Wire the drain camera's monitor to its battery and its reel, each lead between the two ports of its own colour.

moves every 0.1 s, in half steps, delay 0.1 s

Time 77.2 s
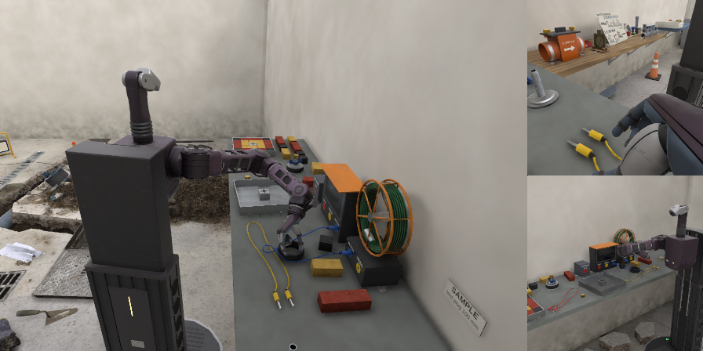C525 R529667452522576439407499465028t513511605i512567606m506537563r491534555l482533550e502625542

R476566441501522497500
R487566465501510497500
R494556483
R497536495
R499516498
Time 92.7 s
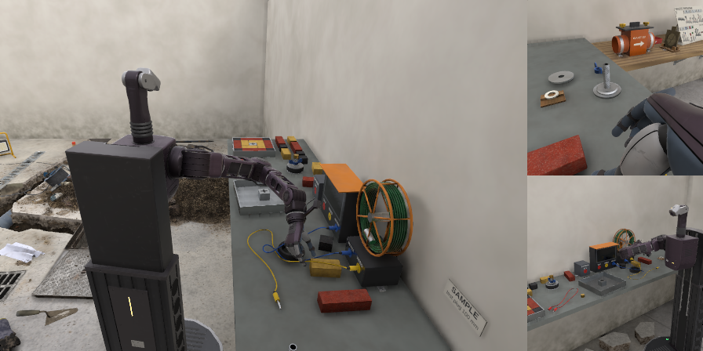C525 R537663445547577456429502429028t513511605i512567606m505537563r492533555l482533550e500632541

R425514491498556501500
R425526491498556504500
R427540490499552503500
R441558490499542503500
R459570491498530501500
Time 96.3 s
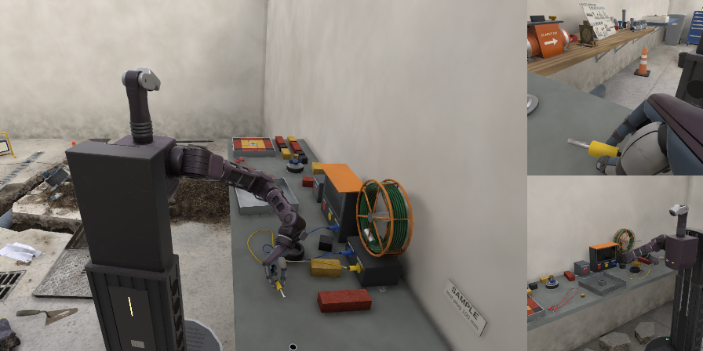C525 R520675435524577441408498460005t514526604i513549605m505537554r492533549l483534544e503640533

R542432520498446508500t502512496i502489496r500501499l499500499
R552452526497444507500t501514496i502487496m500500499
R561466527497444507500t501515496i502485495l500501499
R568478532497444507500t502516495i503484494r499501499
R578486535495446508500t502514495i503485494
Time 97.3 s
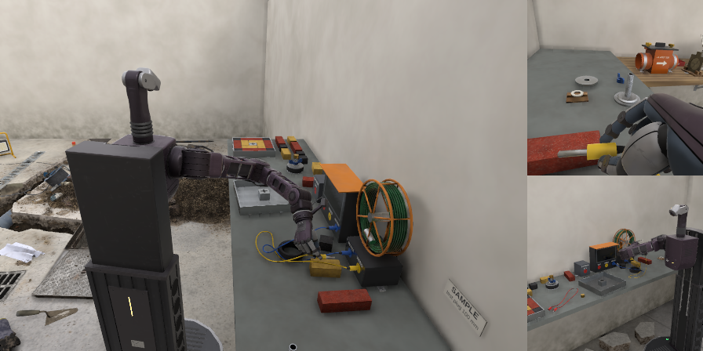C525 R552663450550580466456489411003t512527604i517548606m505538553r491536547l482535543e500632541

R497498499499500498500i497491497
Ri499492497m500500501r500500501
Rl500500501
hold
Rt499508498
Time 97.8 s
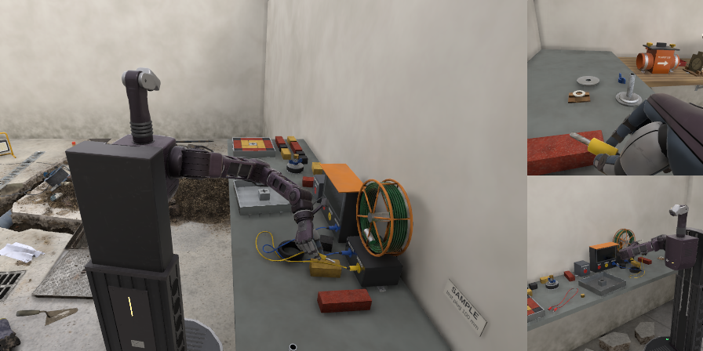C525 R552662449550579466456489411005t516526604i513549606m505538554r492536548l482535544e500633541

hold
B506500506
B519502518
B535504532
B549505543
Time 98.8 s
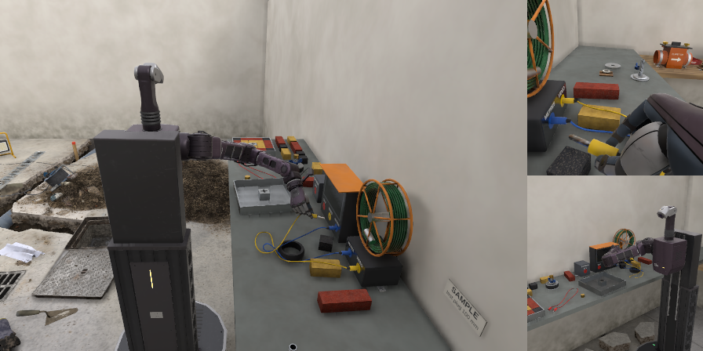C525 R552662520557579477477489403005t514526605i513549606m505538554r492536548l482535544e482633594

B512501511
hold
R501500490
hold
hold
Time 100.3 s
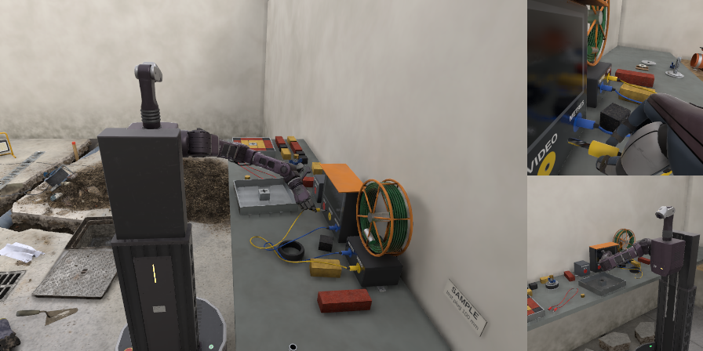C525 R562674535559580491503486401005t513526605i513549606m505538554r492536548l482535544e477638598

R511540502t502514496i502487496m500500499
R504522499t501511497i502488496
Rt500508498i501492497
hold
Rm500500501l501500501
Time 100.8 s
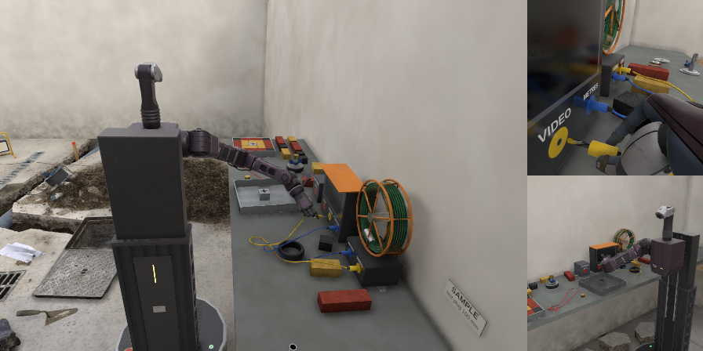C525 R564680535559580493507486401005t513526605i513549606m505538553r492536547l481535543e477641596

Rt501508498r500500501
R500498500501496502500
R502500503501490502500
R505500504501490502500
R506500501
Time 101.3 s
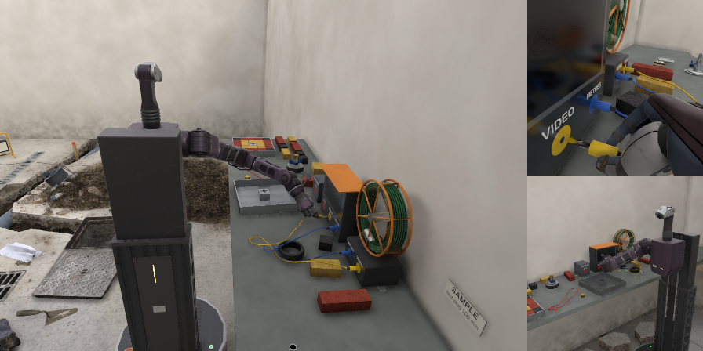C525 R565680536559581496512487402005t513526605i513549605m505538554r492536548l482535544e478641596

R506498501500498500500
R504500499499500498500
R504500499501500494500
R504504499501500490500
R503502501502500492500
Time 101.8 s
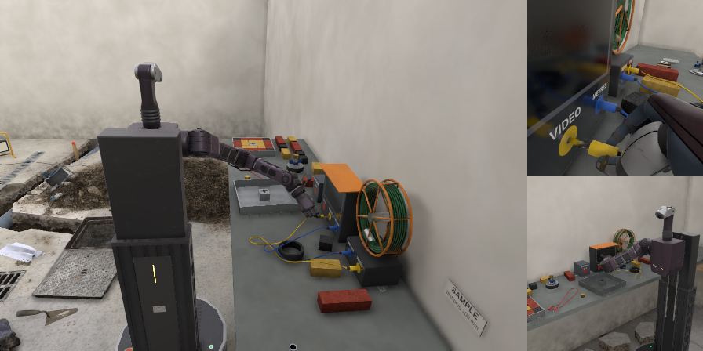C525 R567681536561579497512486402005t513526605i513549605m505538554r492536548l482535544e478642595

hold
hold
R497500499
hold
Rt502510497i502490497
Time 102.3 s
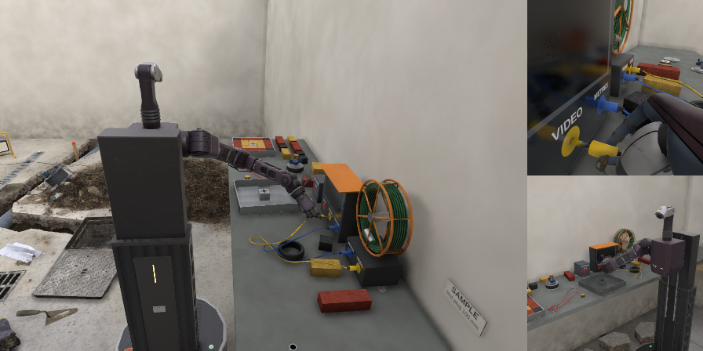C525 R567681536563578497512487402005t513526605i513549605m505538554r492536548l482535544e478642595

R503498501t502514495i502487495
R507500500i502486495r500500499l500500499
R512500500m500500499
R510500501
R510498501
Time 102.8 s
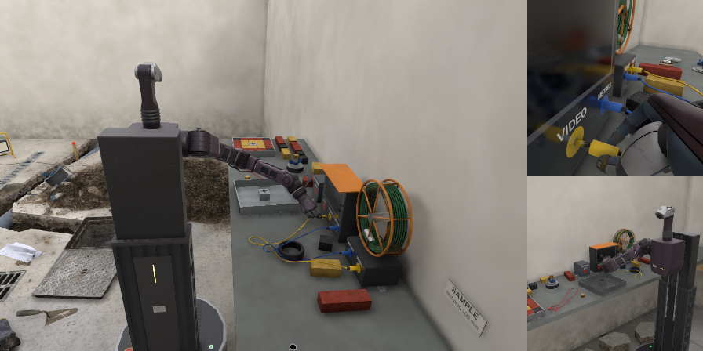C525 R569681537562578497512487402004t513527604i513549606m505538553r492536547l482535543e479642594

R512498504t503517494i503483493r500501499
R515500505t504519493i504480492
R515500505t505522491i505477490
R509500503t504525490i505475488
Rt505527488i506473486
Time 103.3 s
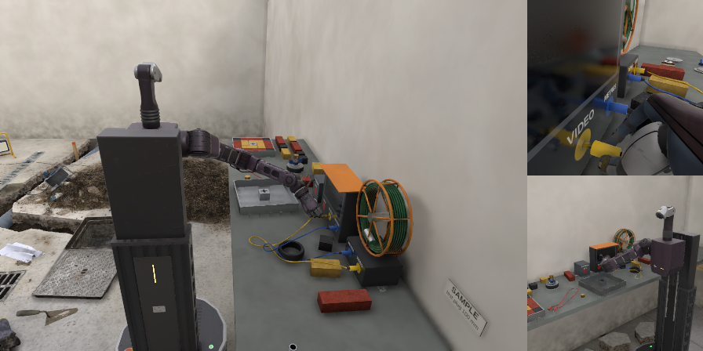C525 R571681537562578497512487402003t512528604i513549606m505538553r492536547l482535543e481642593

Rt506528487i506471485
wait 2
R501500502t503515495i503484494
R497500499t500499500i500499500
R487502499501498497500t500498500i500502500
R480504499499498496500t500496500i499504500
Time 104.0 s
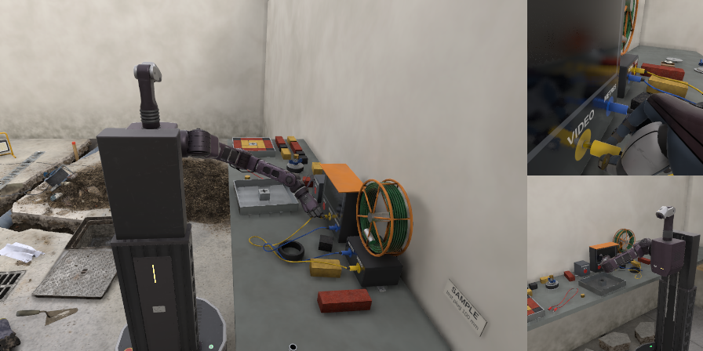C525 R571681537563578497512487402005t512526604i513550606m505538553r492536547l482535543e480643593

R473504499t499495500i499507499m500500502r500500501l500500501
R472500497501500497500t500495500m500500503r500497503l501497503
R482498498501500497500t500499500i500503499m500499503r500499504l500499503e490498507
Rm500499506r500498506l500499505e499496503
Ri500499500m500500504l500500504
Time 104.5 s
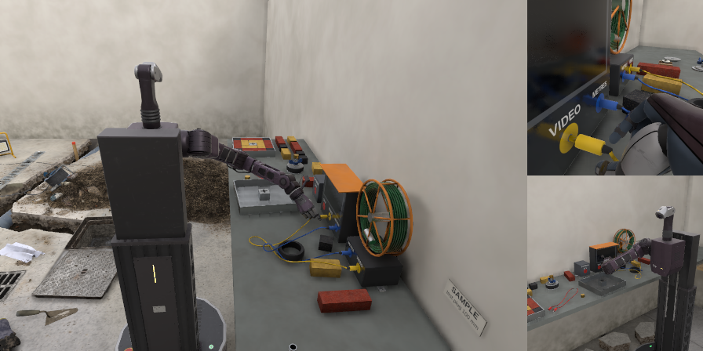C525 R566682537565576497512486402013t512522604i513557605m506537556r492535550l482533545e476643595

Rm500501504r500499504
Rm500500502l501499502
R496500498t500504500i500496500m500499503r500500502
Ri500495500l500500501
R499500498
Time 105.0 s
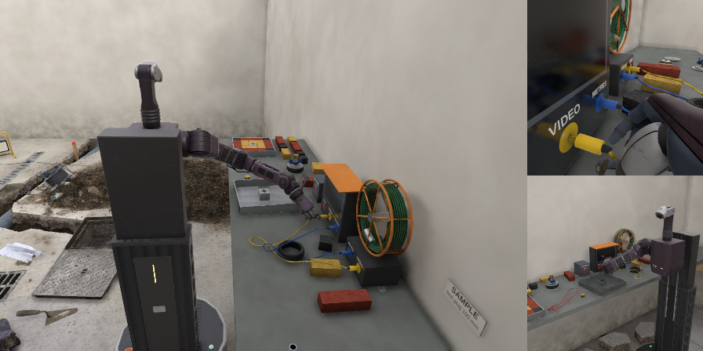C525 R566682537565576497512486402006t512526604i513553605m506536562r492534555l482533550e476643595

Rt500504500i500495500
Ri500495500
Rt500503500i500495500
R500500500t500504500i501495500
R504500502i501495500
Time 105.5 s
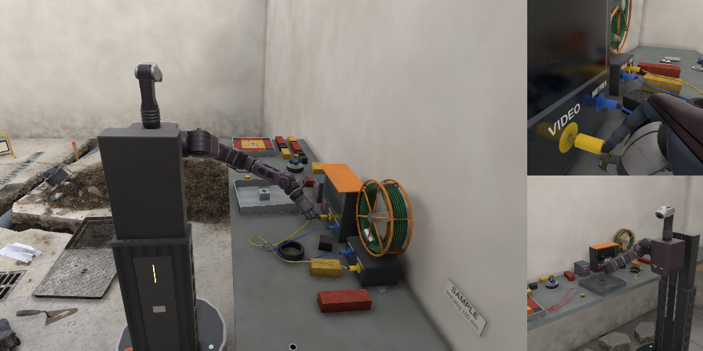C525 R566682537565576497512486402000t512529604i513548606m506536562r492534556l482533550e477643595

R510500505t500504500i500499499
R513498506t500505500
R515500509t501508498i502487496r500500499
R521502510t503517494i504479492m500500498r500500497l500500498
R524502511t504524489i506471486m500500497l501500498
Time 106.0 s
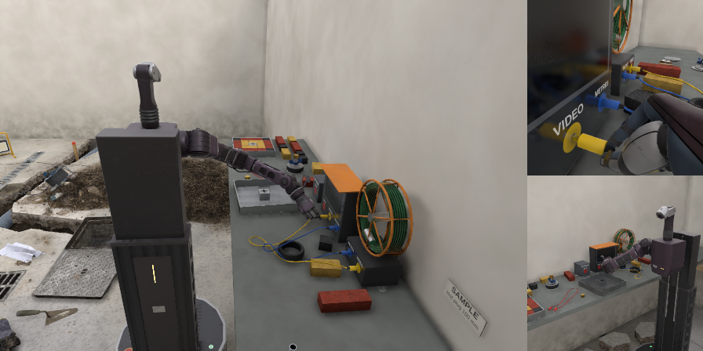C525 R567682537564577497511486402000t511533605i513547606m506536562r492534555l482533550e478643594

R528500510
R523500509m500500497r500500498l501500498
Rm500500497r500500498
Rr500500498l500500498
Rm500500497r500500498l500500498
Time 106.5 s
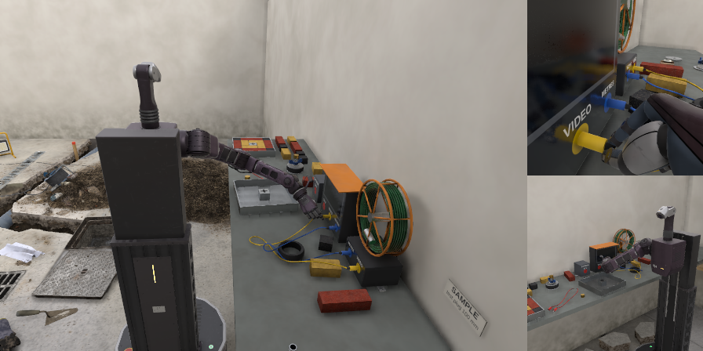C525 R570683537564577497511486402000t512535604i513546606m506536556r492534550l482533546e479643593

hold
R510498508t503519492i505474488m500500497r500500498l500500498
R505498504t503517493i505476489r500501498
R499498498t503516493i504478490m500501498l500501498
R496498498t502515494i504479491
R493498497t502515494r499501499
Rt502514494i504481492m500501499l500501499
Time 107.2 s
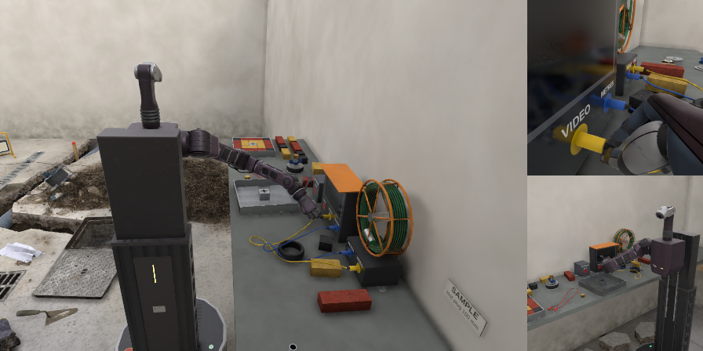C525 R569683537565576497512486402000t513534604i514545606m506537553r492534548l482534543e479643594

Rt501512496i503484494
Rt500508498i502488496r500501499
Rt500509497i502487495
Rt501512496i503486495
Rt500509496i502489496m500500501l500500501
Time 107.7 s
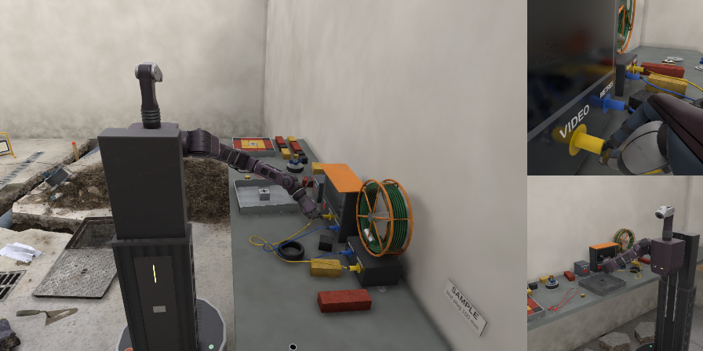C525 R569682537565576497512486402000t513532605i514544606m506538552r492536547l482535543e479643594

Rt500497499i500502499m500499504r500500503l501499502
Rt498484500i496516500m500497507r500498507l501499504
Rt498481500i498523500m500499506l501498506
Rt498481500i498524498m500500505r500499503
Rt499490499i499513498m500501504r500500502
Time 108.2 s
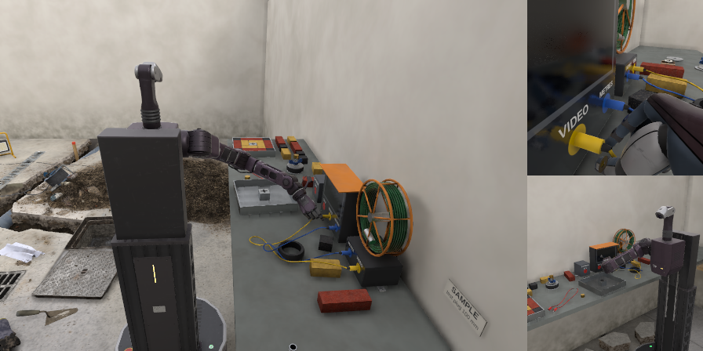C525 R569682537565576497512486402018t513517605i514560606m506536559r492534553l483533548e478643594

Ri499504499r500500502
Rl500500501
Rt500500501
hold
Rt500501500
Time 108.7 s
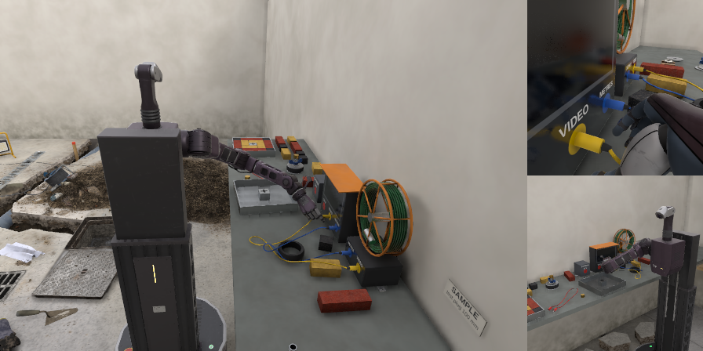C525 R569682537565576497512486402029t512511605i512568605m506537562r492534555l482533550e478643594

hold
R497498499
R492498498
R484490498
R479478497
R472462497
R466450496e483482521
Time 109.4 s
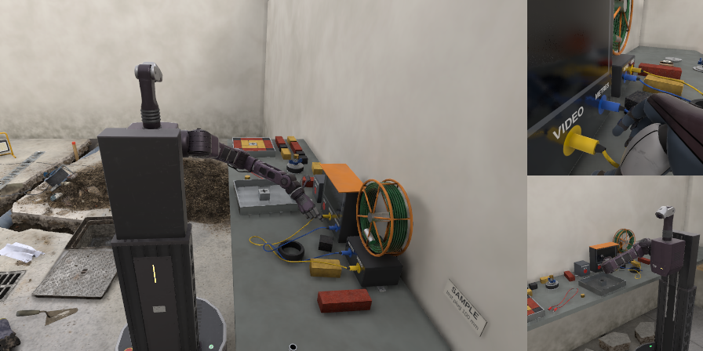C525 R566680537565576497512486402028t513512604i512568605m506537562r492534555l482533550e476642596

R467444519497498495500e469478530
R475440561487492484500e446474538
R477444593481490479500e421486537
R467456603482492476500e405514523
R450472599484492475500e389552498
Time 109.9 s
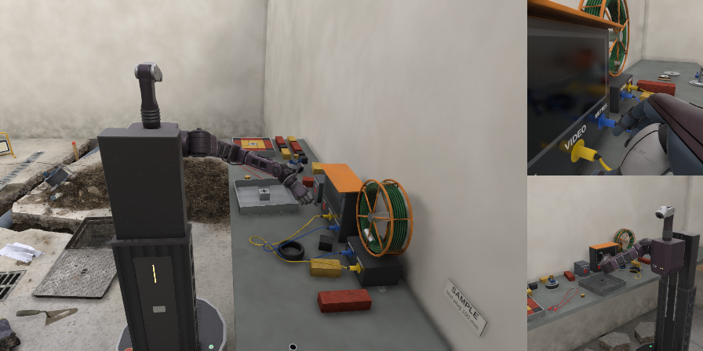C525 R559666549572569494515477404028t513512604i512568605m506537562r492534555l482533550e460639604

R434484597484492472500
R423492598484488472500e375570462
R419498603483480470500e382564450
R434496607480470477500e408558443
R463494605474462489500e445544452
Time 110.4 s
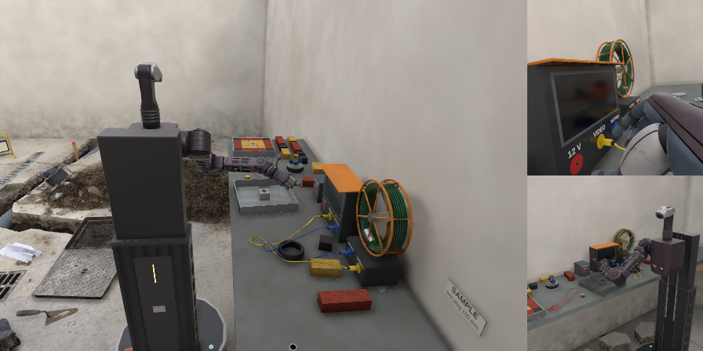C525 R542662576587549496519459411028t513512604i512568605m506537562r492534555l482533550e430655595

R490492602467458497500e479532464
R505492599466454503500e499530469
R508492597467452505500e510528475
R508492597467452505500e508508495
R503492600466452503500e503482519
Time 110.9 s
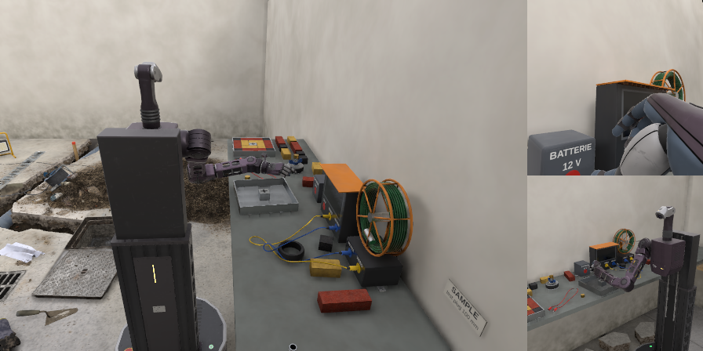C525 R541660602585550516548438438028t513512604i512568605m506537562r492534555l482533550e429661588

R500492603468450502500
R491492604471450502500
R481490603473450499500
R467488607478448495500
R455490615481444496500
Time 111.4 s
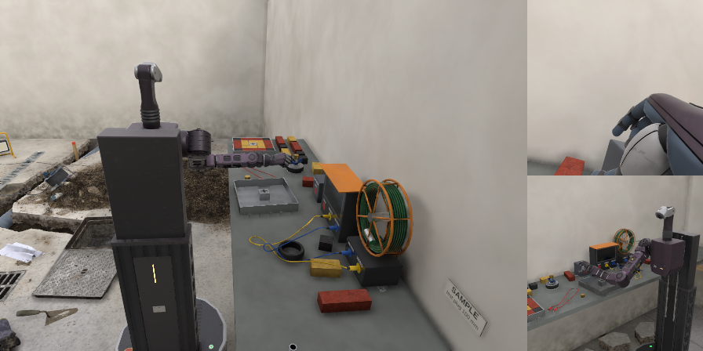C525 R539658629574558535566427482028t513512604i512568605m506537562r492534555l482533550e427638605

R450490611486444500500e509424532
R445490607489444505500e512430526
R440494599492446513500e515428523
R437502586494450523500e520428520
R436510570494456535500e526420519
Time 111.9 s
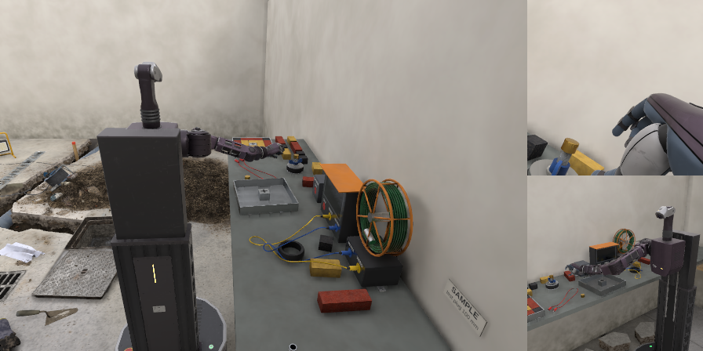C525 R525657658548565558567430523028t513512604i512568605m506537562r492534555l482533550e429620612

R438516555494462542500e534412516
R435518540493468548500
R434518531491474551500
R430514524489476553500
R425512517487478554500
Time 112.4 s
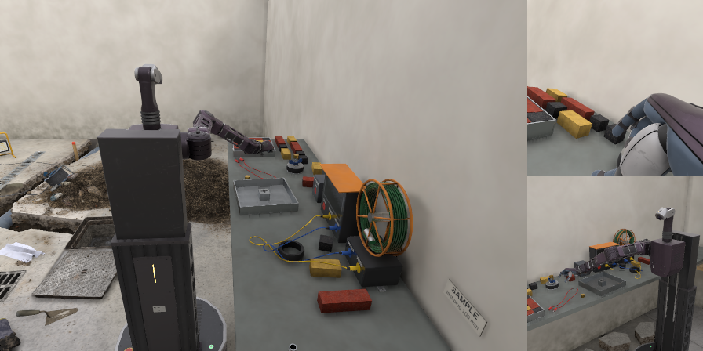C525 R506662671502578562579461548028t513512604i512567605m506537562r492534555l482533550e438599614

R422506512484478553500
R421502506482478552500
R439500501486484540500e546446489
R468498499493492522500e530470495
hold
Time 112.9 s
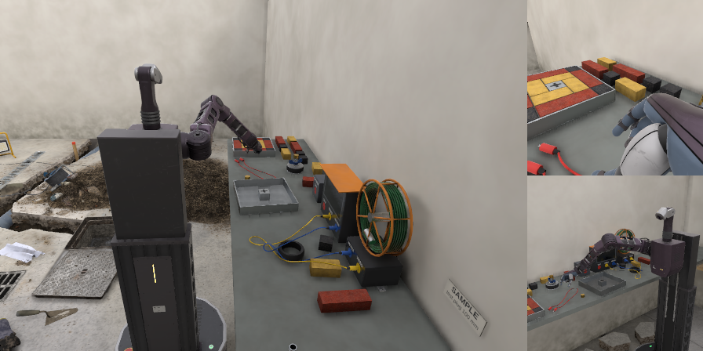C525 R487663674460577550577499563028t513512604i512567605m506537562r492534555l482533550e447584611

R499502496
hold
hold
hold
R501498494
hold
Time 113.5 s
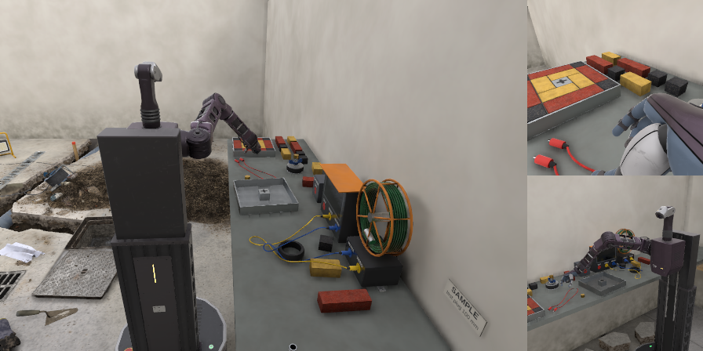C525 R487663674459576549577501564028t513512604i512567605m506537562r492534555l482533550e448584611

R499498496
hold
R498498497
hold
R504498495
R527498487500502500500
R559498476500506500500
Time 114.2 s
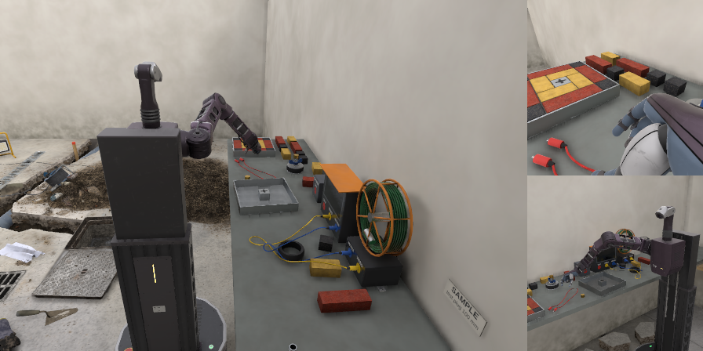C525 R489663673459576550577500563028t513512604i512567605m506537562r492534555l482533550e449584611

R590498466500516500500
R610496457500526500500e542520499
R616496455500530500500e524538504
R610496457500530500500e520548506
R594496465502520499500e535536499
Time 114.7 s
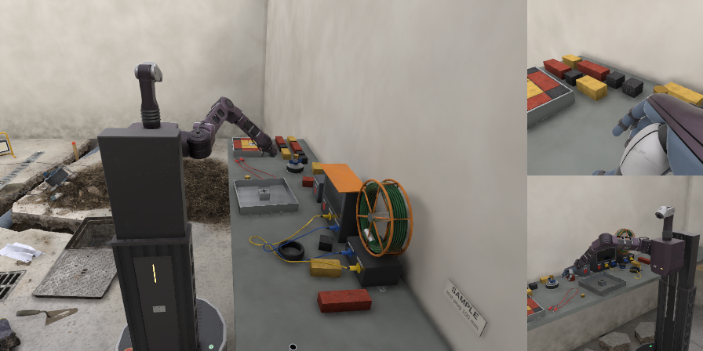C525 R516663663469577557589501546028t513512604i512567605m506537562r492534555l482533550e458591611

R575496473501512497500e548520493
R545498481
hold
hold
hold
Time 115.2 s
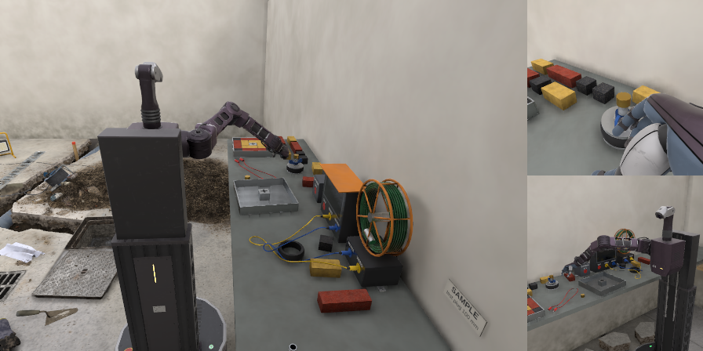C525 R527662659473577558591500542028t513512604i512567605m506537562r492534555l482533550e464593610

hold
hold
R497500499
hold
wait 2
B500500501
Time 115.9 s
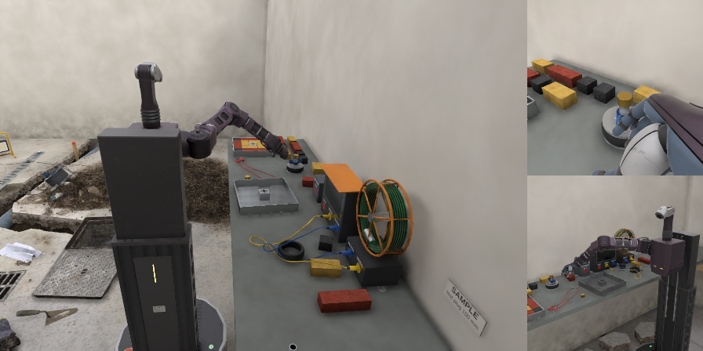C525 R527663660473577558591500542028t513512604i512567605m506537562r492534555l482533550e464593610

B503500510
B508499527
R497498502 B513499545
R496500505500500500500 B516499557
B518500562
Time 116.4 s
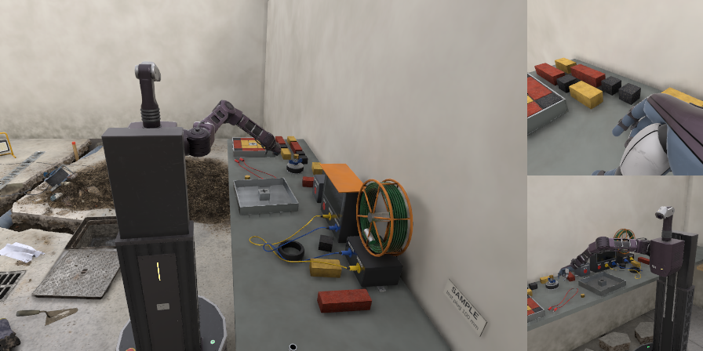C525 R509662678466577555585500552028t513512604i512567605m506537562r492534555l482533550e452593621

B518500560
B515499552
B511499537
R502498496 B505500518
hold
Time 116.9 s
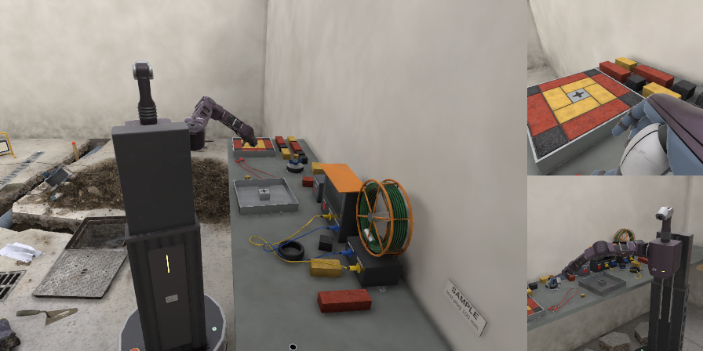C525 R480662699458577549576500565028t513512604i512567605m506537562r492534555l482533550e434594634

hold
hold
hold
hold
hold
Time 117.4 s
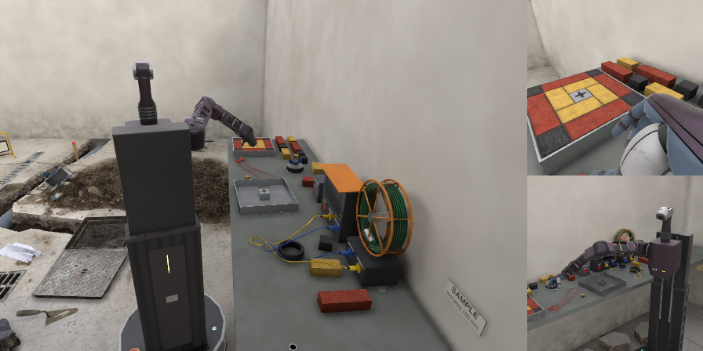C525 R480662698458577549576500565028t513512604i512567605m506537562r492534555l482533550e434594634

hold
R502532503
R503562508
R502580511
R499582513
R496570512e488580496
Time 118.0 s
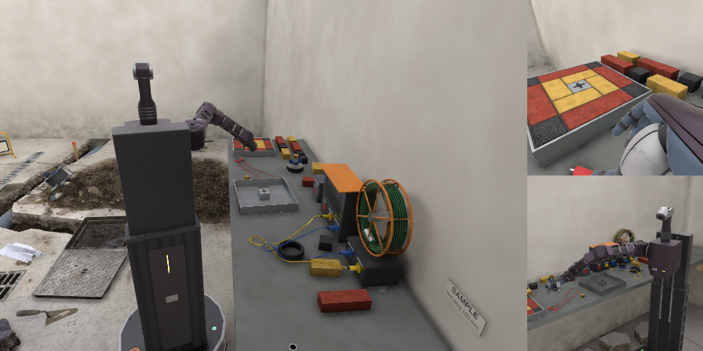C525 R481676700458577549576500565028t513512604i512567605m506537562r492534555l482533550e436606635

R494552509e482570495
R493530507e488542496
hold
hold
hold
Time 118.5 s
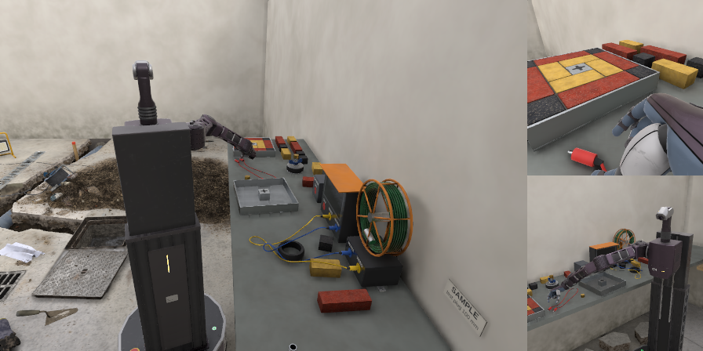C525 R480683701458576549576500565028t513512604i512567605m506537562r492534555l482533550e434616634

hold
hold
R501504504
R502506506
hold
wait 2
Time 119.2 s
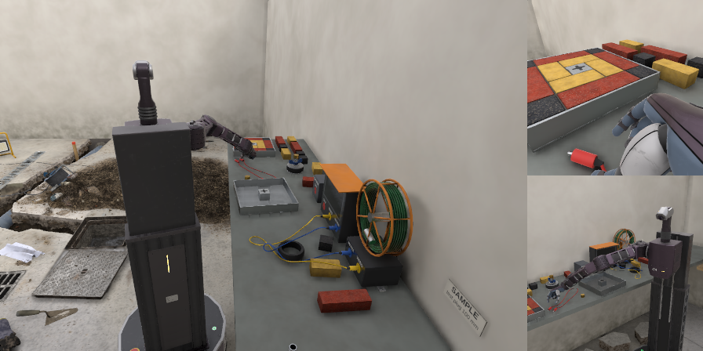C525 R480683702458576549576500565028t513512604i512567605m506537562r492534555l482533550e434616634

R490508514t500505500i500495500
R480516525500498500500
R478526529i500495500
R482530524t500504500i500495500e495540492
R488530515t500503500i500496500e495538492
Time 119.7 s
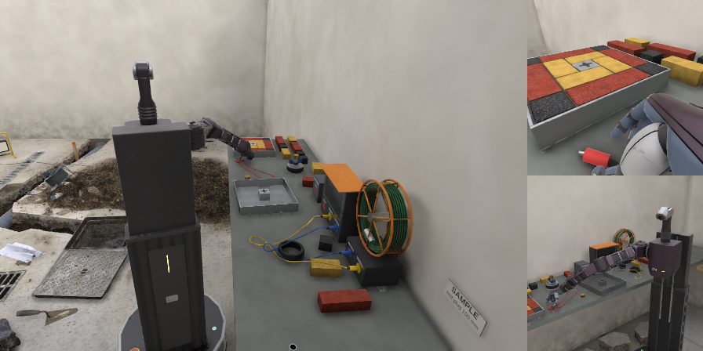C525 R476687706458577548575500566020t513517604i512562605m506537562r492534555l482533550e434621633

R493528507t500503500i500496500e500528493
R498518504t500503500i500496500e502512496
Rt500504500i500496500
Ri500496500
Rt499504500i500495500
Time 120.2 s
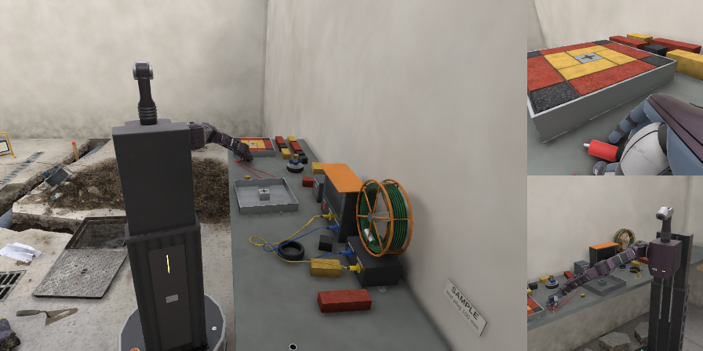C525 R475690707458576549576500566013t513521604i513557605m506537562r492534555l482533550e434625632

Rt499504500i500495500
Ri500495500
Rt500504500i501495500
Rt500504500i501495500
Rt500504500i501495500
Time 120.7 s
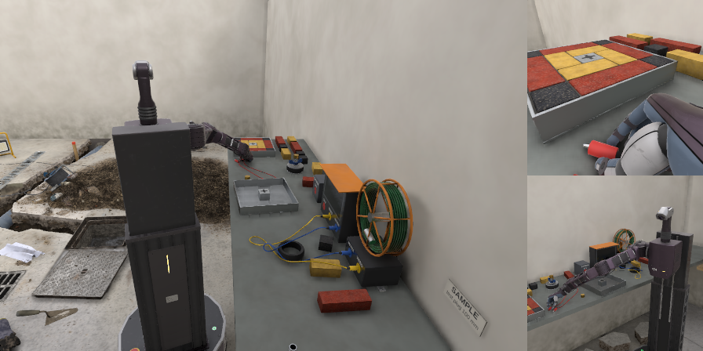C525 R475690707458576549575500566006t513525605i513550606m506537562r492534555l482533550e434625632

Rt499503499i500497499
Rt500509497i501491496m500500498r500500499l500500499
R499498503t500514495i502486494m500500497r500500497l500500498
R501486502t500509497i501492497l501500498
R501464502t500507498i501494498m500500497l501500498
R501440502m500500497r500500498l501500498
